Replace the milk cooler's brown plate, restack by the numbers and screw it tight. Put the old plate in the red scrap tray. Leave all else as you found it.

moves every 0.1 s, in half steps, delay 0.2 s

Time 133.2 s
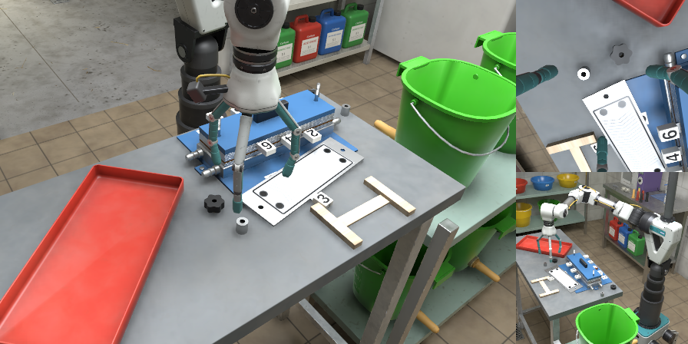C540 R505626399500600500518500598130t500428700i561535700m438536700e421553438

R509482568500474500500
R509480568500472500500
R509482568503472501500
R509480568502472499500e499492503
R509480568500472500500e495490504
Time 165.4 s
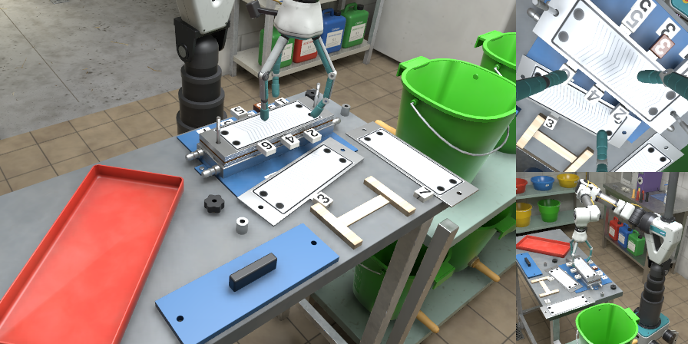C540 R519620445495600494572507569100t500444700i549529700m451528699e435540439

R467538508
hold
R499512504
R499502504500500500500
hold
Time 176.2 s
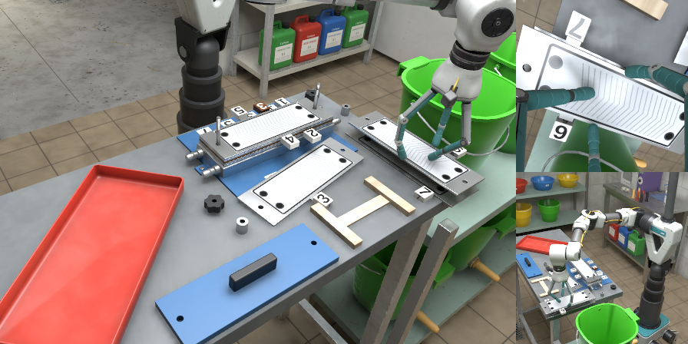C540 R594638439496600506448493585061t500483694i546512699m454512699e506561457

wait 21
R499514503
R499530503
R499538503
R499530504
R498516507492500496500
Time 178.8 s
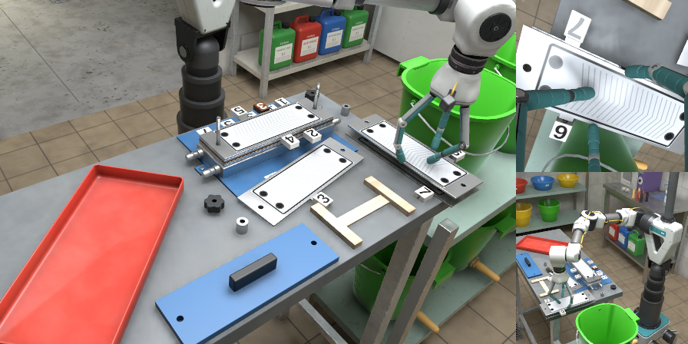C540 R594641439496600506448493585061t500483694i546512699m454512699e507562457

R496504508487500492500t500499500i466491493m534491493
R497496505484500488500t500490502i474496496m526496496
R500496500484500490500t500474505i491506500m509506500e479484486
R505496494487500492500t500464505i503513501m497513501
R506494494487500492500t500472503i505514501m495514501
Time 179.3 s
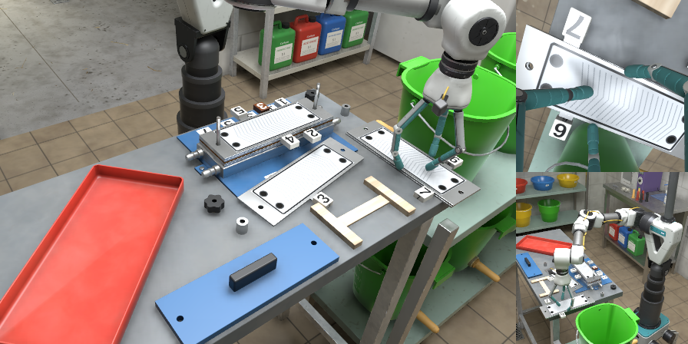C540 R594644439500600499448501585065t500477695i546512699m454512699e503563454

R506496494i505511500m494511500
R505496494i503510500m496510500
Ri500504500m501503500
R502496499i499500500m502500500
Ri499497500
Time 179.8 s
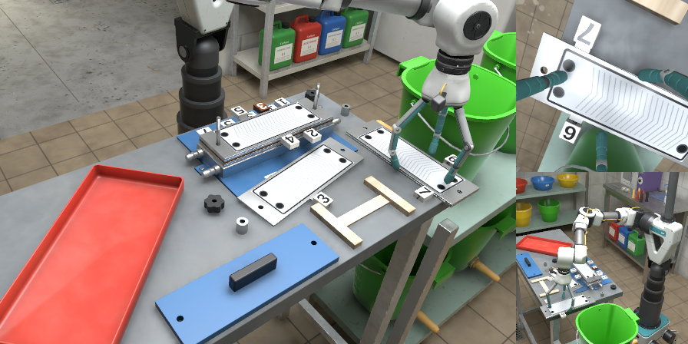C540 R595644436504600493448509585103t500444699i550530700m449530700e500560452

hold
Ri499499500
hold
R497482503
R493454504
R471432507500512500500
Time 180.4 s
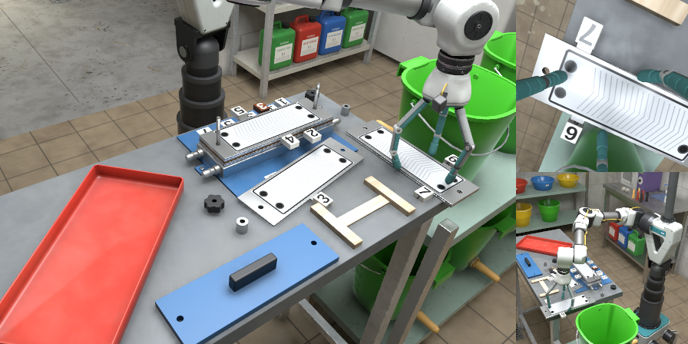C540 R595644436504600493448509585100t500444699i549528700m451529699e501561452

R437428511500532500500e445452473
R402440514502552499500
R379456515503564501500
R371468515504568501500e390456457
R369472518503568501500
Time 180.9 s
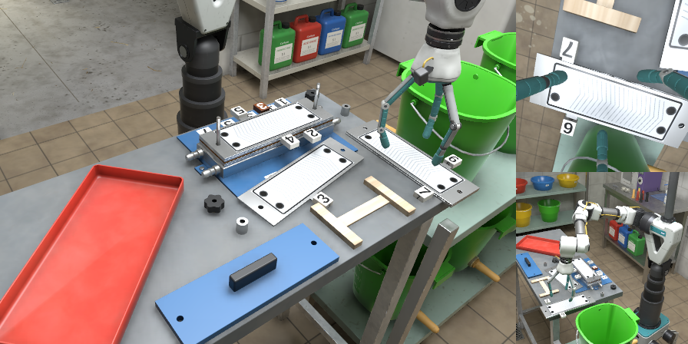C540 R585632437504600492465509593100t500444699i549528700m451529699e492553448

R369472518503568501500
R368474520503568503500
R369476518503570503500e391476480
R369476518503570503500e388478485
R369474518501570502500e386480490
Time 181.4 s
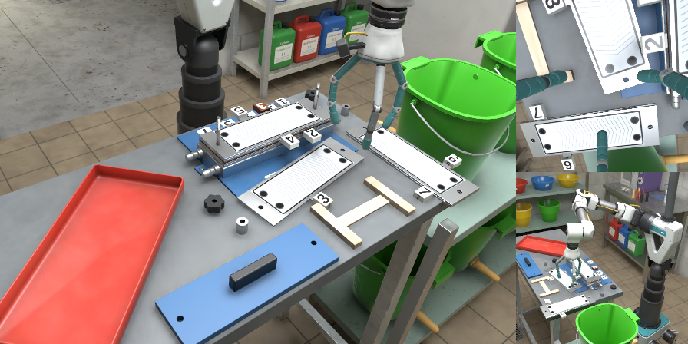C540 R558627441500600493512507599100t500444699i549528700m451529699e469545440

R369472518501568502500e387486493
R367474518499568503500e382492497
R369474518499568503500e385496502
R371480517499570503500
R374486519499570504500
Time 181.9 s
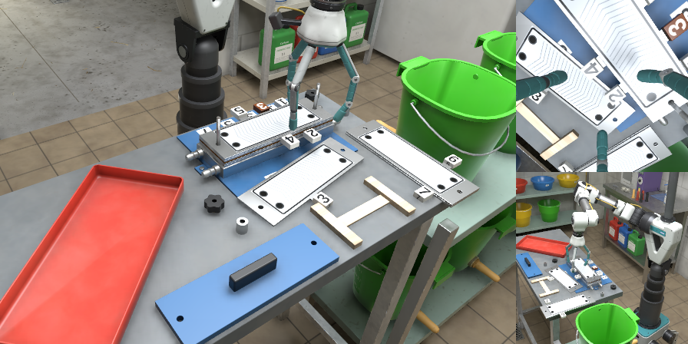C540 R530622444496600494558507581100t500444699i549528700m451529699e444541439

R394504516499558504500
R430528511
R467538508499516503500
hold
R499512504
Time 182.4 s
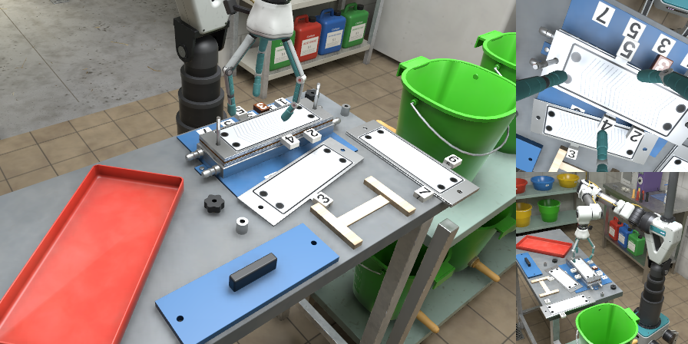C540 R508623447493600495584508553100t500444699i549528700m451529699e424543440

R501502504500500500500
hold
R501498502
R499500503
R496512501
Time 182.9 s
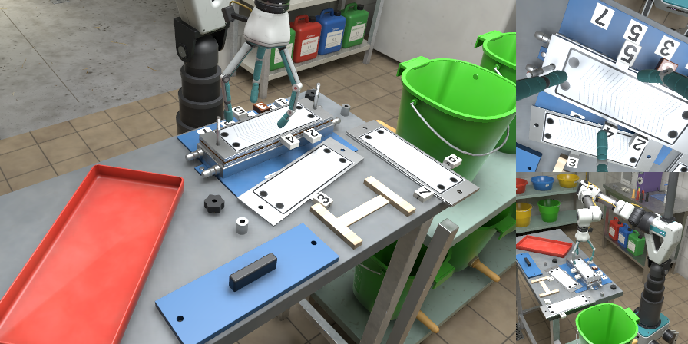C540 R508626447492600495585509552100t500444699i549528700m451529699e423545439

R496528499e493510498
R496534499
R498530501
R499524503
R499520504
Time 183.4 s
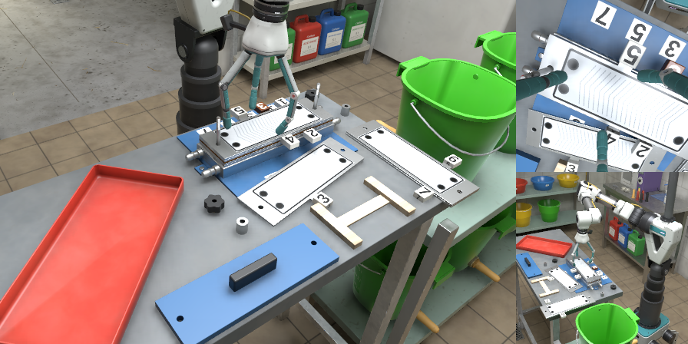C540 R507630446492600495585509552100t500444699i549528700m451529699e423546439

hold
Rt500503500i498499500m502498500
R501500504t500508500i493496500m507495500
R503500503t500512500i490494500m510494500
R504500505t500512500i490494500m511494500
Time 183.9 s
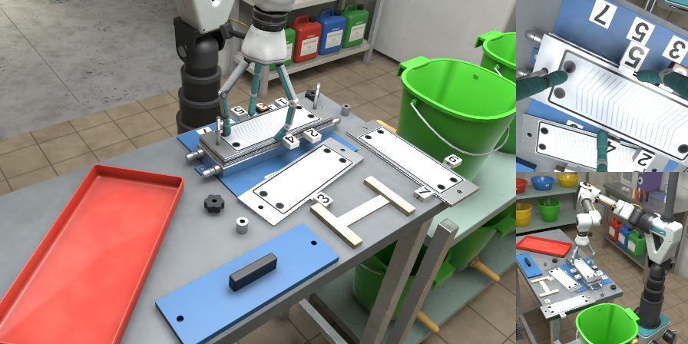C540 R507633447492600495585509552098t500446699i548528700m452528699e423547439

R504500505t500512500i500501500m500501500
R504500505t500512500
R504500505t500501500i494499500m506499500
R504500505502500499500t500506498i484493498m516493498
R504500507t500517495i469484495m531484495
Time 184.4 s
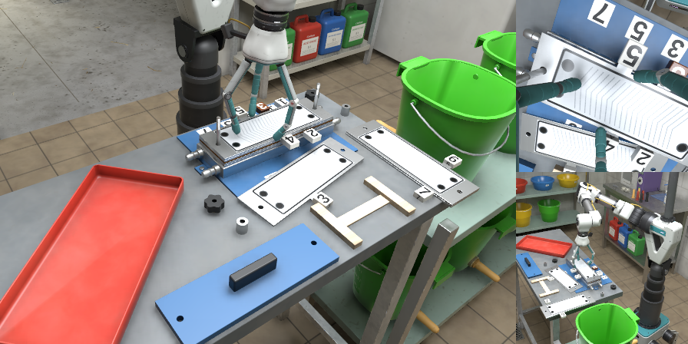C540 R508633447493600495585509552080t500465700i546525700m454525699e423547438

R504500505501500497500t500524494i461481492m539481492
R504500505
R501500504t500507498m539485492
R499500504t500501500
R499500503500500500500t500499500
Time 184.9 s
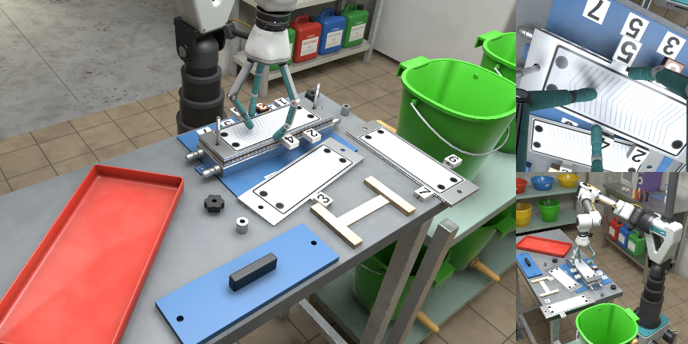C540 R509634448494600496585507552061t500487693i546516699m455516699e424548438

R501500504501500497500
hold
R501500504501500497500
R501500504
R501500504501500497500
R501500504
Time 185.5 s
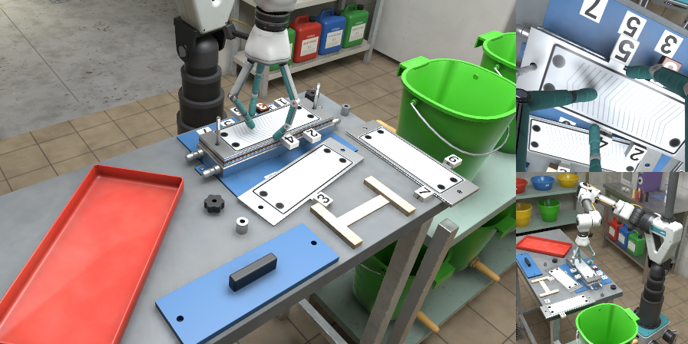C540 R510634448496600497585505552060t500486693i546514699m454514699e423548438

R501500504503500495500
R499500503508500487500
R496500501514500479500
R494498500512500479500
hold
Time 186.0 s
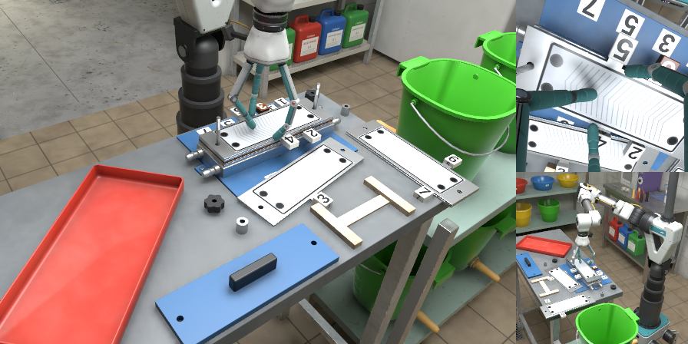C540 R510634449499600499585501552059t500486693i546511699m454511699e421549438

hold
hold
hold
hold
hold
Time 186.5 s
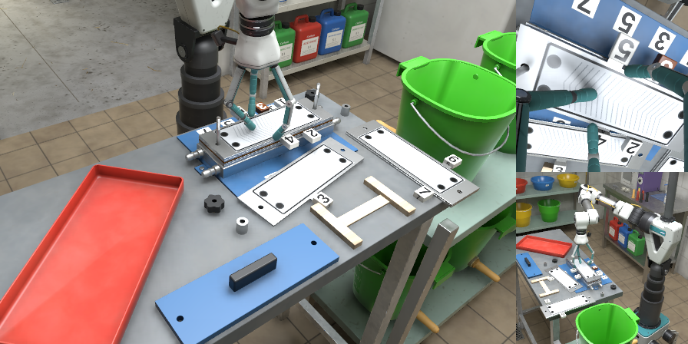C540 R510634449508600505585491552059t500486693i546511699m454511699e414554439

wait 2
R501496502
R503494501
R503490501
R501488504
R501484504
R499484504
R501486502
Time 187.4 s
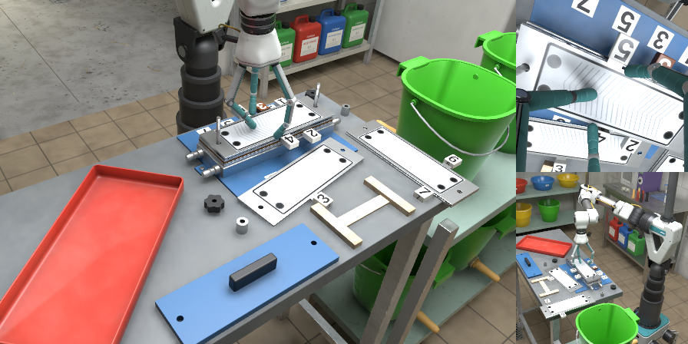C540 R511633448508600505585491552059t500486693i546511699m455511699e414553439

hold
hold
hold
hold
hold
hold
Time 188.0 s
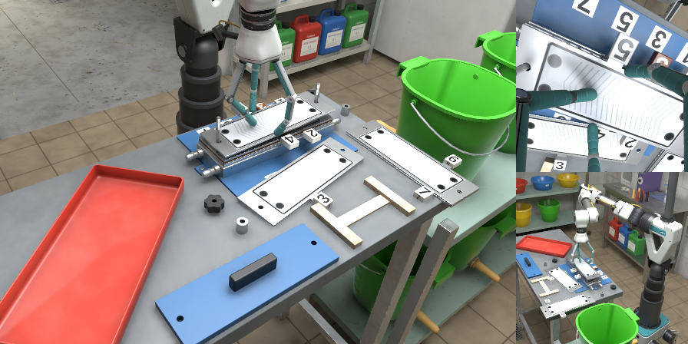C540 R511632448508600505585491552059t500486693i546511699m455511699e414553440

R499496504497500503500
R500494506495500506500
R500494506495500506500
hold
R501496504
hold
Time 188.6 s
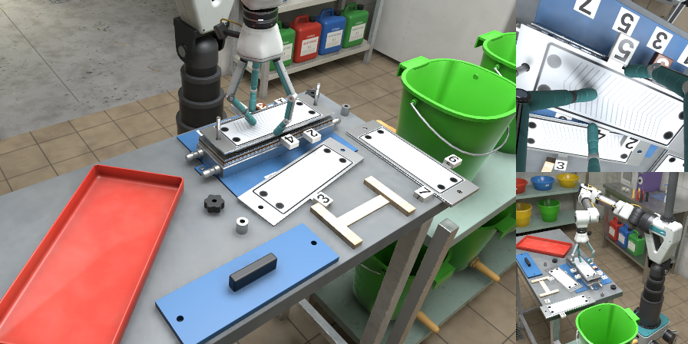C540 R511631449505600503585494552059t500486693i546511699m455511699e416552439

hold
hold
hold
hold
R499496503501500497500
